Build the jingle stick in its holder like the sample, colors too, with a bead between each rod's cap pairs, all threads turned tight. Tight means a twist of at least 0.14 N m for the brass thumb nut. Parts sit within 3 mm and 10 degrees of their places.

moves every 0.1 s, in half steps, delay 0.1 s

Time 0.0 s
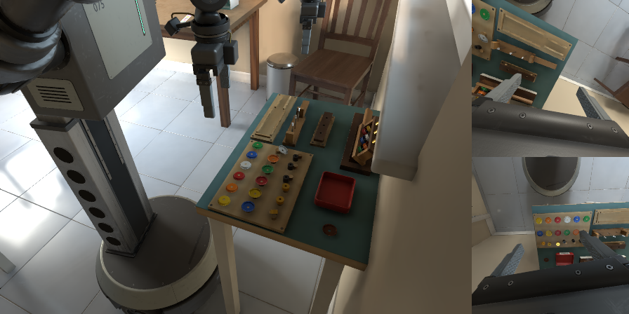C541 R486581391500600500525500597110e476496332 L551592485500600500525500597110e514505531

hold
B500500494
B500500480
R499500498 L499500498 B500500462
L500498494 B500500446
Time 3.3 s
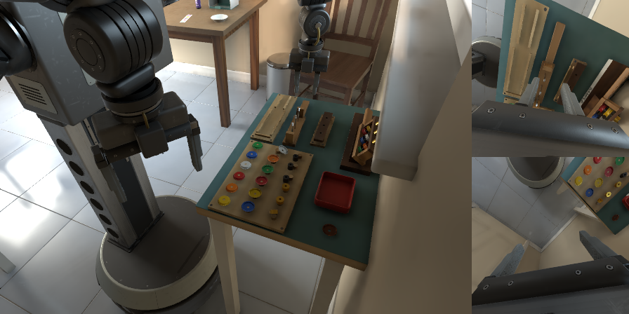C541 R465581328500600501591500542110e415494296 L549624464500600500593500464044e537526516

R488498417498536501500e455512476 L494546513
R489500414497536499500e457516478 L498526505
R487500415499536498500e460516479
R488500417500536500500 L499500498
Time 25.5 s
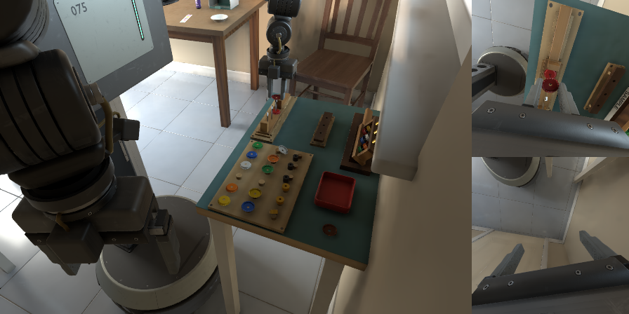C541 R461581298500600500600500497110e402499289 L528629471500600500590500457031e534534526

L498508501
L498512501
L500514500e502500495
L500512500
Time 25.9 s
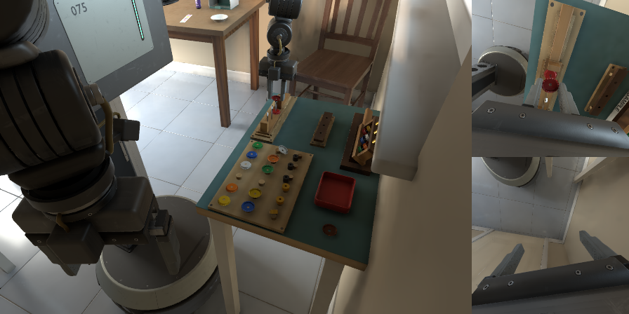C541 R461581298500600500600500497110e401499289 L528630471499600500591500458031e534535525

L500510500
L500512500
L500514500
L500512500
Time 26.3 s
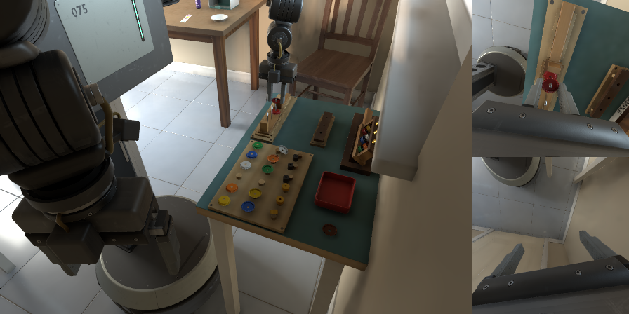C541 R461581298500600500600500497110e401499289 L528633471499600500591500458031e535536524

L500512500
L500512500
L498512501
L498512501
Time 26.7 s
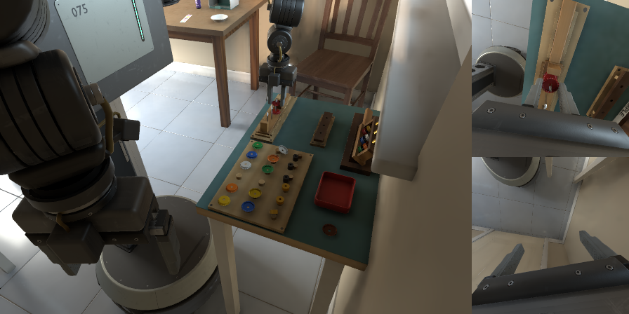C541 R461581298500600500600500497110e401499289 L528635471500600500591500458031e535538524

L500512500
L500512500
L500512500
L500512500
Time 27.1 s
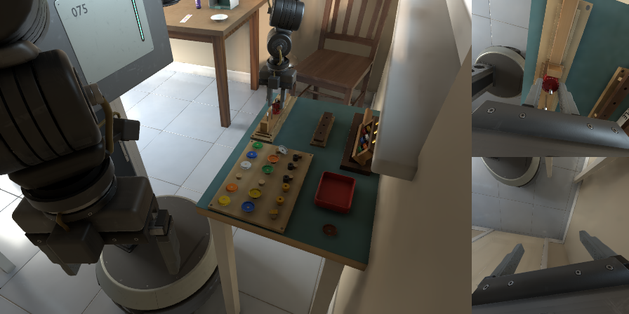C541 R461581298500600500600500497110e401499289 L528638471499600500591500458031e535539524

L500512500
L500512500
L500512500
L500510500500500500512
